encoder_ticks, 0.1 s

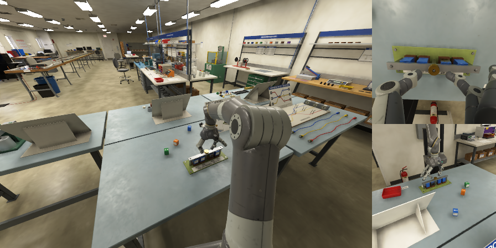R joints 20 23 13 95 -27 74 48, 605 -89 113, 0 0 -100, 28 -96 0, 56, tips 0 -41 176, 30 124 157, 0 39 178, -30 124 157. Torso joints 676. Base. Camera 28 143 696, 83 -13 -54, -15 -99 0
2271,2309,2199,3125,1746,2895,2596,56,0,-41,176,30,124,157,0,39,178,-30,124,157,676,0,0,2048

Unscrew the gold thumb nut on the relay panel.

2271,2308,2199,3126,1746,2895,2596,53,0,-38,176,30,125,158,0,37,178,-30,125,158,676,0,0,2048
